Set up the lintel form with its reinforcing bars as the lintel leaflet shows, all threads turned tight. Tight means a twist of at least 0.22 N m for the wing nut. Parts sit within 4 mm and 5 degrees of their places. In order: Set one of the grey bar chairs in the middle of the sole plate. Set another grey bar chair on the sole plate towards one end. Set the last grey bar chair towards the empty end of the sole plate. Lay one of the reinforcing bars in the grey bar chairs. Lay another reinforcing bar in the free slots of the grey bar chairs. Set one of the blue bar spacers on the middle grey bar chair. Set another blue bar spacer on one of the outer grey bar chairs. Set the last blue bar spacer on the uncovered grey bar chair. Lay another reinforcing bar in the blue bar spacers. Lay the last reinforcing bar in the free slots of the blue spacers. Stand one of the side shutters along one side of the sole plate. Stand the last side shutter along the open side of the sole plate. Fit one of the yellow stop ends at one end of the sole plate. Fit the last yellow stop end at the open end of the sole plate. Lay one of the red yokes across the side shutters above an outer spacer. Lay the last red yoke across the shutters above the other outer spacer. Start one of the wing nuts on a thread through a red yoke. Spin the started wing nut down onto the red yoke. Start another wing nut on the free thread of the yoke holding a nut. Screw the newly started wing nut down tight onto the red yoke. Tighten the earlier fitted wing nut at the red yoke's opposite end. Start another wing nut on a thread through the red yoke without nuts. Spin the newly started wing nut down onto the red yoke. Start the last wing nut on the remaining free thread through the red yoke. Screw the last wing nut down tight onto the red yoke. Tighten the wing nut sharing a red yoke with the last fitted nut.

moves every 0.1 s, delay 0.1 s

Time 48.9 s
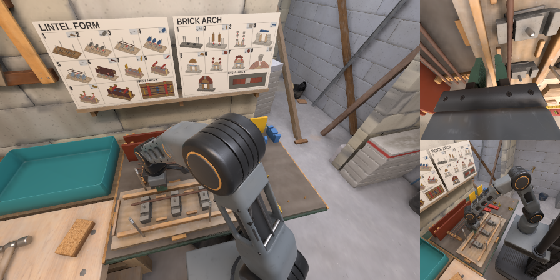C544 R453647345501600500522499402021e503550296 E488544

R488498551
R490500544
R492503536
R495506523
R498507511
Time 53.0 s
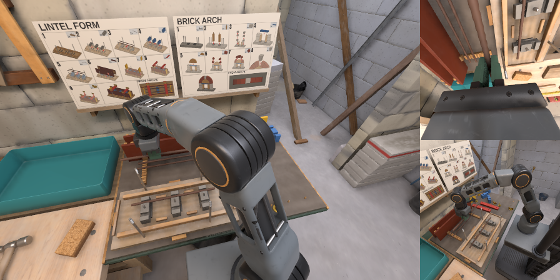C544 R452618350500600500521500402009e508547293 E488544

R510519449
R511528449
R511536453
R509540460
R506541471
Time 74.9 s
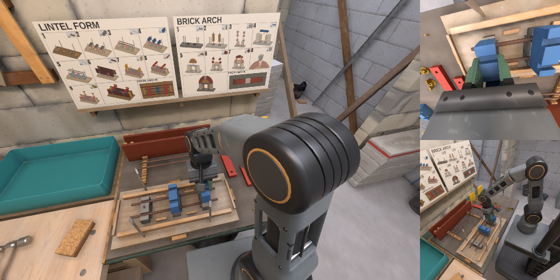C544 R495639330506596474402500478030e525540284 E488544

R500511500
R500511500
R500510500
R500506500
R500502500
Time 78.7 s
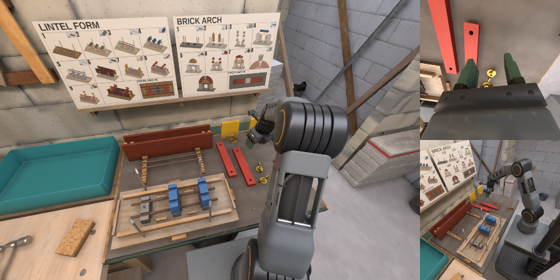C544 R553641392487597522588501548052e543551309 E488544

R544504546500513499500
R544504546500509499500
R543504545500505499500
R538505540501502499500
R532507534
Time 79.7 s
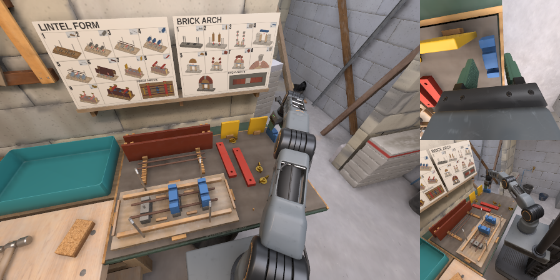C544 R588647427493597525597500526052e560590336 E488544

R499501500
R499500500
hold
hold
hold
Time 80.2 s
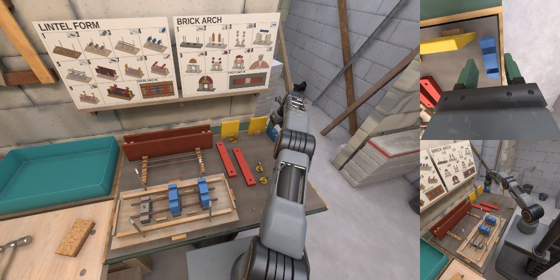C544 R588647427493597525597500526052e560591336 E488544

R500507500
R499514501
R499519501
R500520500
R500517500
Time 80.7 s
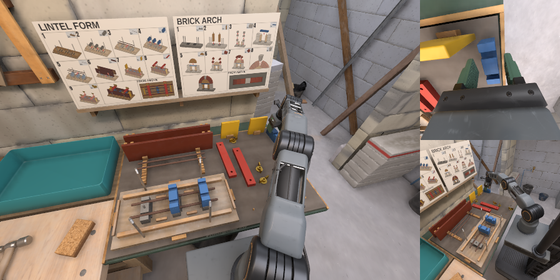C544 R588654427493597525597500526052e560593337 E488544

R500511500
R500505500
hold
hold
R500500500500500500460
R500500500500500500460
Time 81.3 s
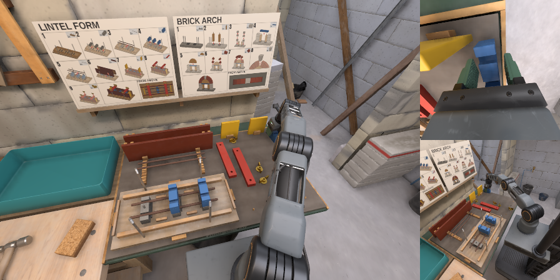C544 R588657427493597525597500526052e561594338 E488544

R500500500500500500460
hold
R500500500500500500460
R500500500500500500460
hold
hold
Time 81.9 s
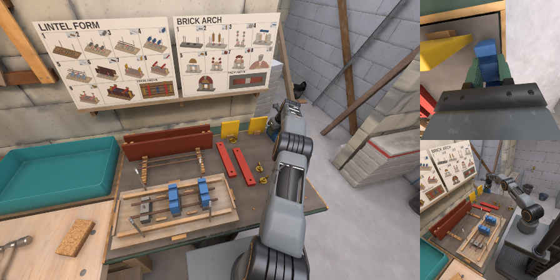C544 R588657427493597525597500526030e561594338 E488544

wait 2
R499490497500499500500
R498481492500496500500
R494479477500491500500
R490484462500485500500
R486486450500480500500
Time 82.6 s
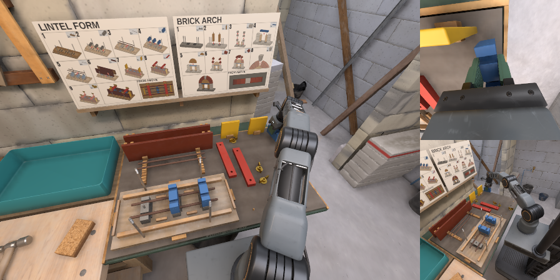C544 R587652423492597524595500533030e560584334 E488544

R483488443500476500500
R480489440499472500500
R477489439499471500500
R474488440499469500500
R471488441499468500500
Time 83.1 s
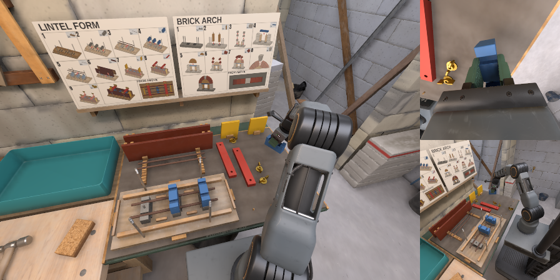C544 R575645389481597517566499575030e553554311 E488544

R467488444499466500500
R463488446499465500500
R460487449499465500500
R456487453499464500500
R452487458499464500500
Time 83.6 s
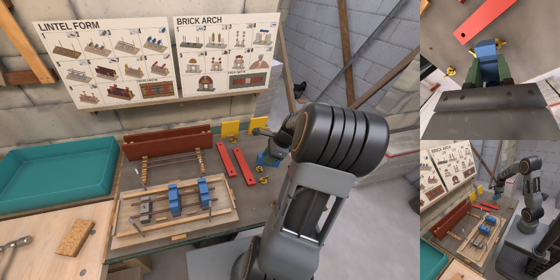C544 R558639362475597504514499599030e544543295 E488544

R449487461499464500500
R446487465499466500500
R444488469499467501500
R442488473499468501500
R442488476499469500500
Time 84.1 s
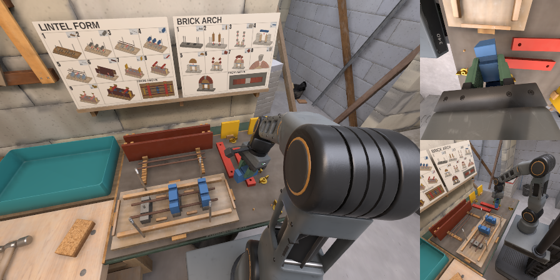C544 R527632340479597486446500584030e534538275 E488544

R440489478499470500500
R439490481499472501500
R439490482499473501500
R438490483499474501500
R437490484500475501500
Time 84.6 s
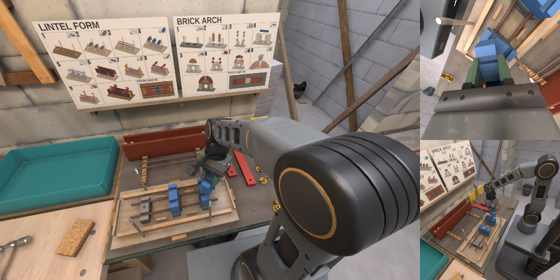C544 R494626329490597477410501544030e530538274 E488544

R437491486500476501500
R437494486499476501500
R436497487499477500500
R437504487500478500500
R439512487500479501500
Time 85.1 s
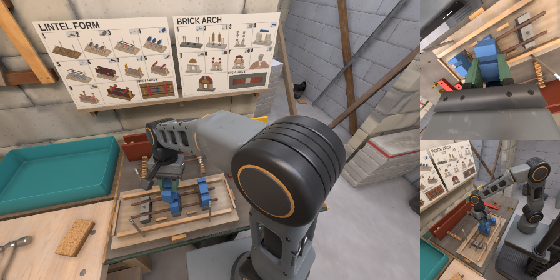C544 R464623322500597474400501506030e519540281 E488544

R450521490499484501500
R464528493499489501500
R479528497500494501500
R491521499
R497512500500499500500
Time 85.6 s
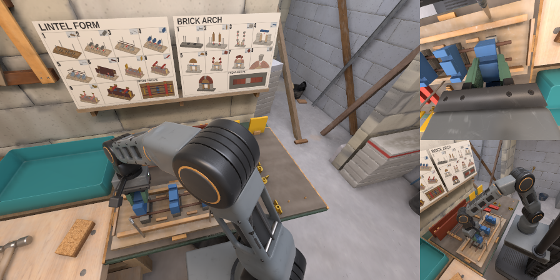C544 R442635317506596474402501479030e502548288 E488544

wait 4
R500500500
hold
hold
hold
R501503501
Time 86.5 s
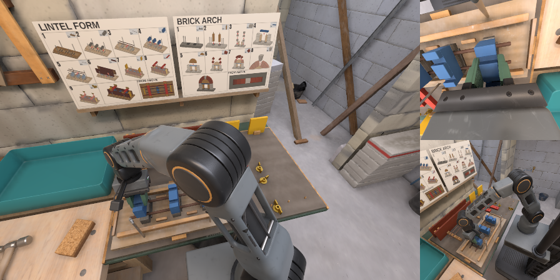C544 R441638317507596474402501478030e500549289 E488544

R501507501
R500510501
R500512501
R500511500
R501508500
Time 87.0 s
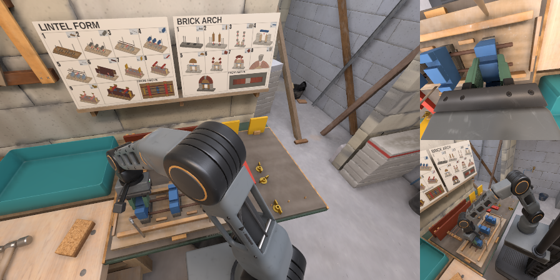C544 R441644318507596474402501478030e498551291 E488544

R500504500
R500502500
R500501500
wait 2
R500501500500501500514
hold
R500501500500500500500
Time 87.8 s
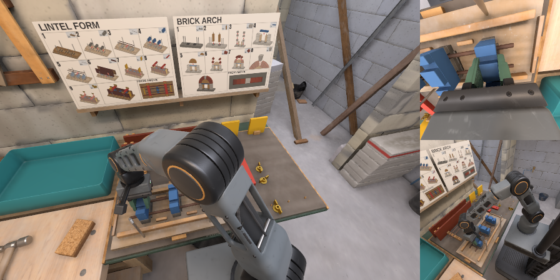C544 R441645318506596474402501479030e497551291 E488544

hold
hold
hold
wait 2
R500490500
R500479500500498500500
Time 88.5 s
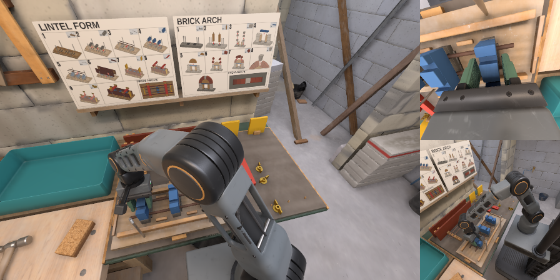C544 R441643318506596474402501479044e498550290 E488544

R501474501501491501500
R502475503503482501477
R503482510505471502500
R505490517505462503500
R507496527505457504500
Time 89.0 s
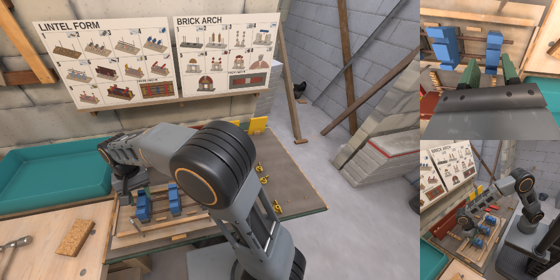C544 R443633322512598484420500440040e501548288 E488544

R509499536506455506500
R509500544505455507500
R509501551503455507500
R506504557502457507500
R504507560501462506500
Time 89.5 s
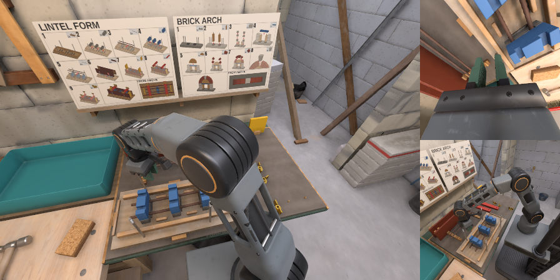C544 R447633347505600499491499400021e502550295 E488544

R501513559501472505500
R498521556500483503500
R496528544500492501500
R496531530
R497525516
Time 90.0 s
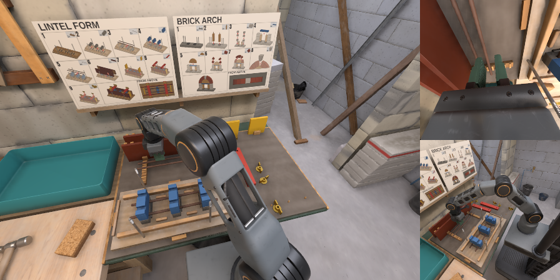C544 R447645373501600500521499402021e496564312 E488544

R499518506
R500509501
hold
hold
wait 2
R499508499500499501500
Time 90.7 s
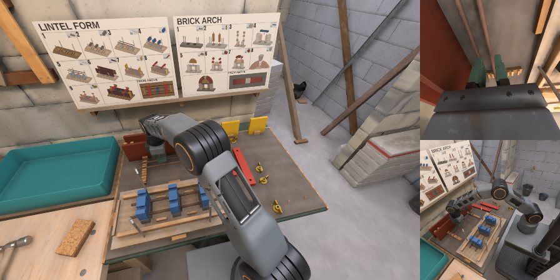C544 R446649375501600500521500402021e495567314 E488544

R498516499
R498522499
R499523499
R500519500
R500513500
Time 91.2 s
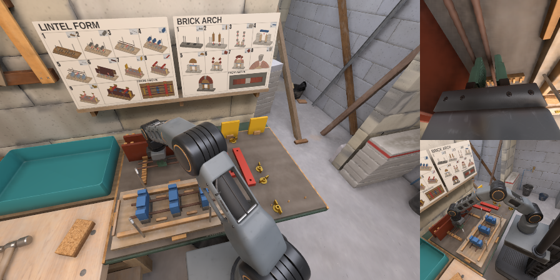C544 R446659374500600500521500402021e493571316 E488544

R501507500
hold
hold
R500500500500500500479
hold
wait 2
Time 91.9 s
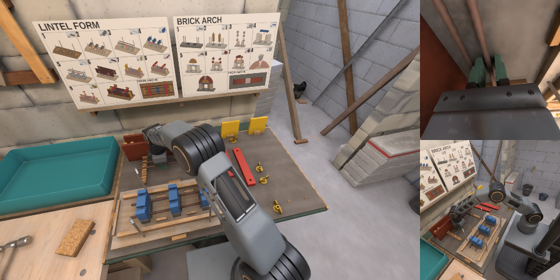C544 R446662374500600500521500402021e493571316 E488544

hold
hold
hold
hold
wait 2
R500490500
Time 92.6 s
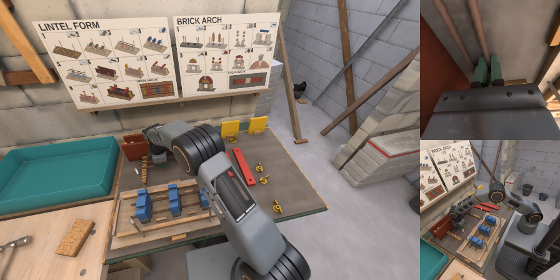C544 R446662374500600500521500402009e493571316 E488544

R500478500
R500464498
R501454495
R502446490
R504444484
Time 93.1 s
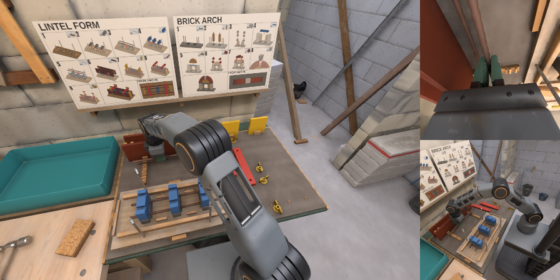C544 R446645373500600500521500402009e496565312 E488544

R506450476
R507459469
R510468461
R512477454
R512488448
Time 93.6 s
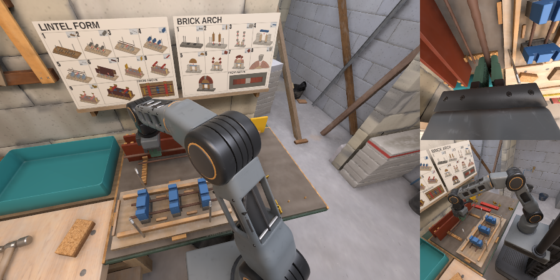C544 R450622356500600500521500402009e505550298 E488544

R512498445
R512510452
R510521461499499499500
R506530474
R503533484
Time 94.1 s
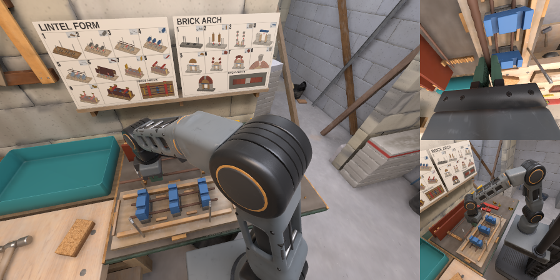C544 R455626331500600500522500402009e515542283 E488544

R502527493
R501517498
R501508500
hold
hold
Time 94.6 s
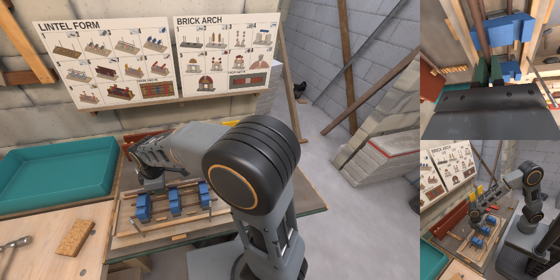C544 R456637329500600500522500402009e513542284 E488544

hold
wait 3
R499504500
R499510500501501500500
R500511500
R500508500
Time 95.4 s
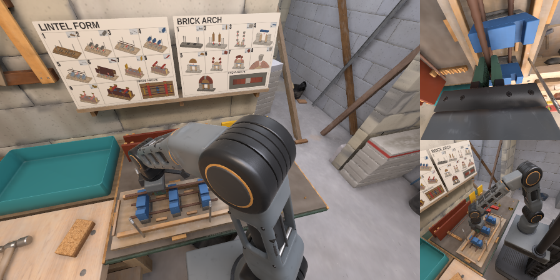C544 R456640329500600500521500402009e512543284 E488544

R500508500
R500508500
R500505500
hold
hold
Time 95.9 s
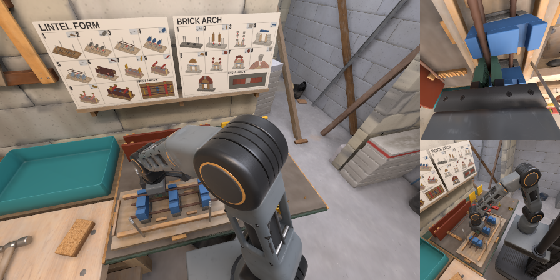C544 R456643329500600500521500402009e510544286 E488544

R501501500499500500512
hold
R501501500500500500500
hold
hold
hold
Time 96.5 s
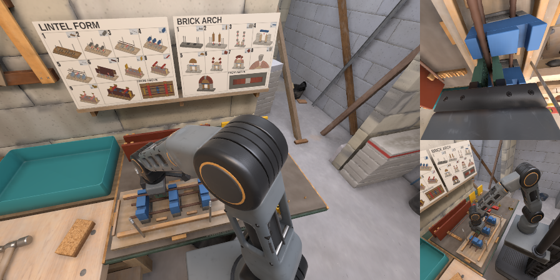C544 R456643329500600500521500402021e510544286 E488544

R500500500
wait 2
R500491500
R499482502
R498480511502500500500
R495484522504500501500
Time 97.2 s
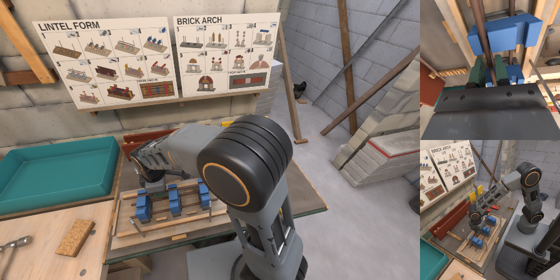C544 R456639330500600501521501402021e511543285 E488544

R492495536507500502500
R490506547510500502500
R489513554511500502500
R488515556511500502500
R488516555511500502500
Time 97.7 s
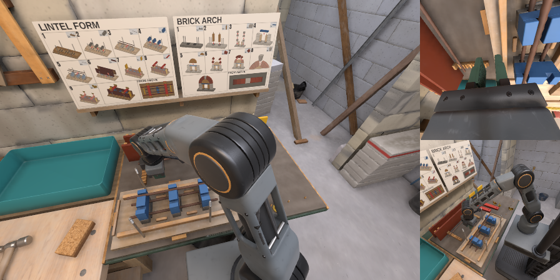C544 R451639353497599516521516404021e505549295 E488544

R489516553511500502500
R491515546510500502500
R493514537508500502500
R495513523506500502500
R497511511
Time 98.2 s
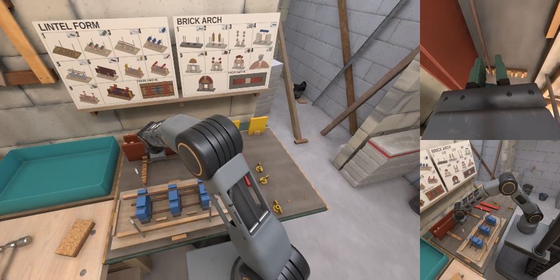C544 R446647376494595531521531407021e499558305 E488544

R499506504
hold
hold
hold
hold
R498508502
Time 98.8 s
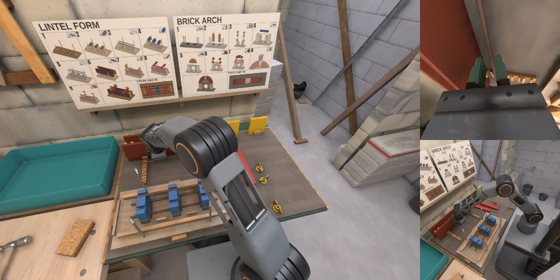C544 R446650378493594533520534408021e497560307 E488544

R498516505
R498521507
R499522507
R499518506
R499512505
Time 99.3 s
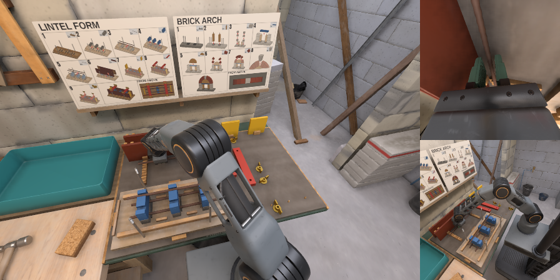C544 R445658381493594533520534408021e495564311 E488544

R500506503
hold
hold
R500499500500501500479
hold
